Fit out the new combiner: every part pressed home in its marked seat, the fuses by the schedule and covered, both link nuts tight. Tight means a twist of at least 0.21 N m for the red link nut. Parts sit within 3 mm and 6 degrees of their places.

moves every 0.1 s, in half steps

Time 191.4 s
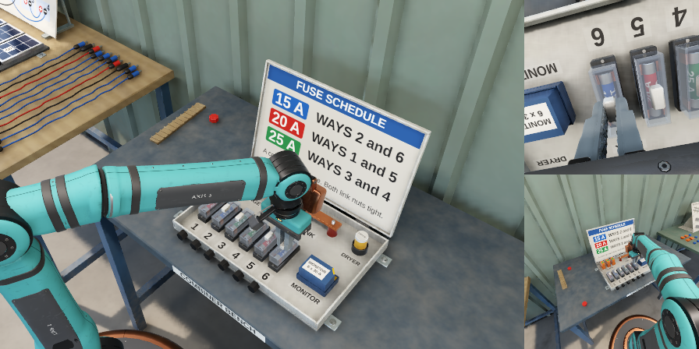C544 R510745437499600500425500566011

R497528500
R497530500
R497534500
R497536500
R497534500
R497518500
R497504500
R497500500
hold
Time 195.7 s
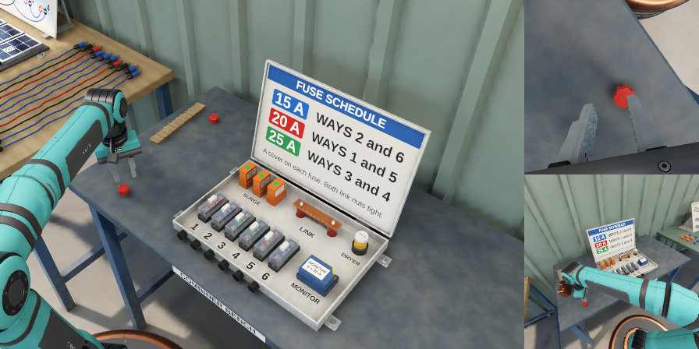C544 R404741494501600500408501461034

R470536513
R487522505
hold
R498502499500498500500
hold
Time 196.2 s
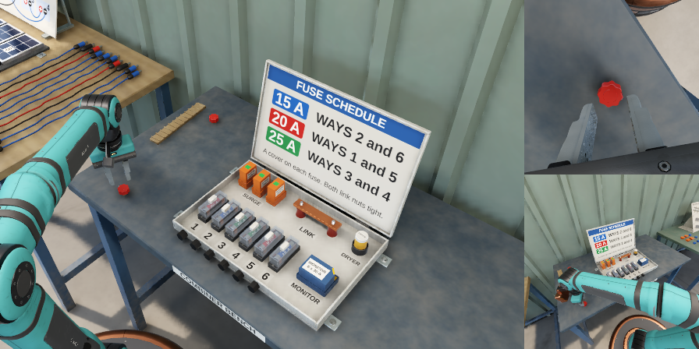C544 R400746496500600500409500459034

hold
R501512498500500500508
R503528499
R503546499
R501554498
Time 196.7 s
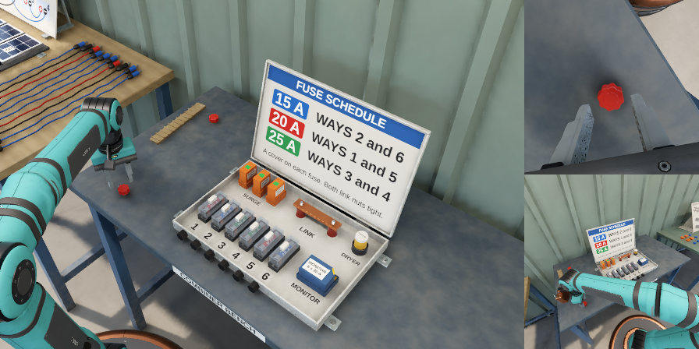C544 R400750496500600500409500458042

R501548498
R499538497
hold
R498510499
hold
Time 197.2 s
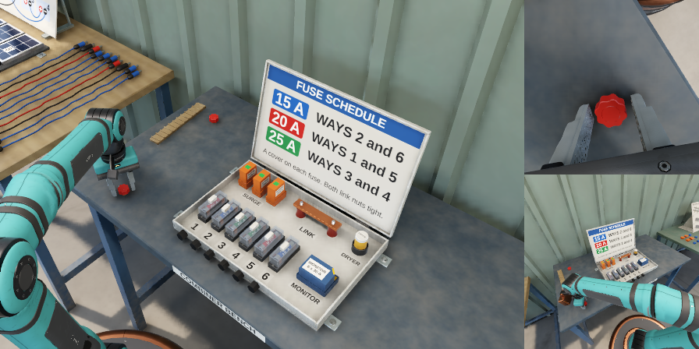C544 R400757496500600500409500458042

hold
R501500498
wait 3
R501498498
R502498496
hold
R502498496
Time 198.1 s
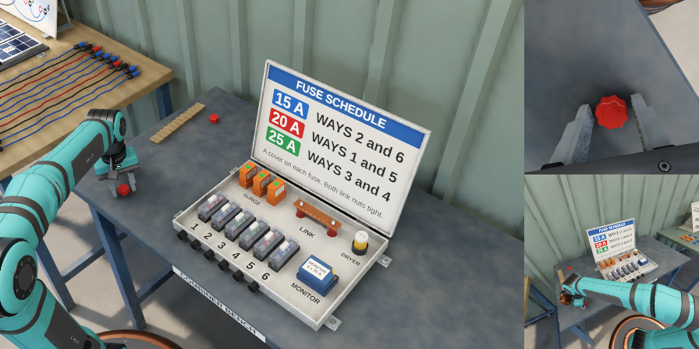C544 R401757496500600500409500458042

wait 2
R501498498500500500460
R501498498500500500460
R500498500500500500467
hold
R499486497
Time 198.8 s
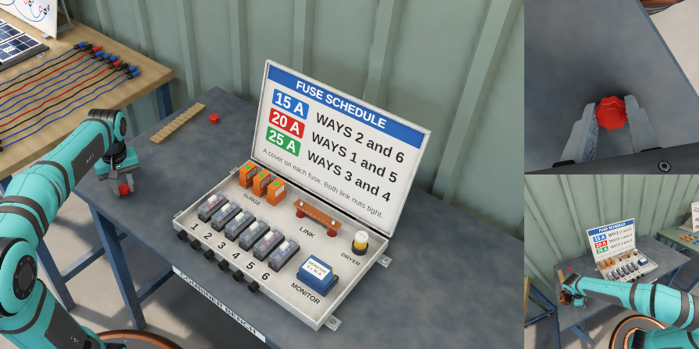C544 R401757496500600500409500458029

R499464497
R509432495500494500500
R522400495500488500500
R549390490500476500500
R578398482500466500500
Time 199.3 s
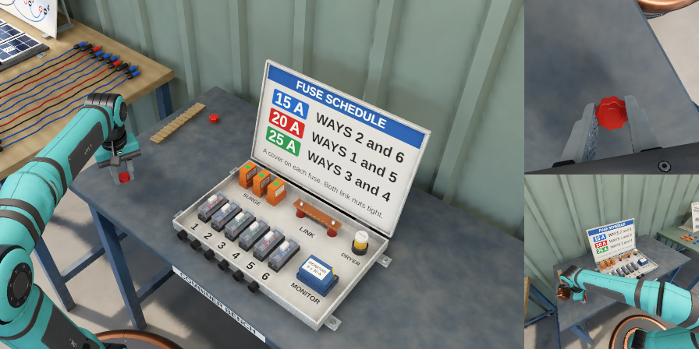C544 R405743495500600500412500452029

R609424478500456500500
R632452472500450500500
R644476471501448498500
R653490468500446497500
R655496466500446497500
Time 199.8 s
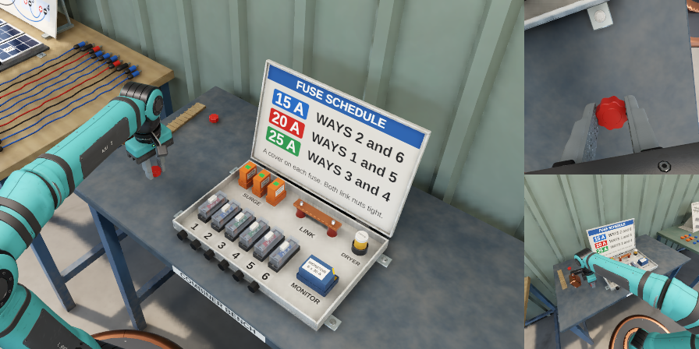C544 R430735490499600500433500426029

R656498467500446497500
R656500467499446498500
R657500467499446498500
R657500468499446498500
R658500468499446498500
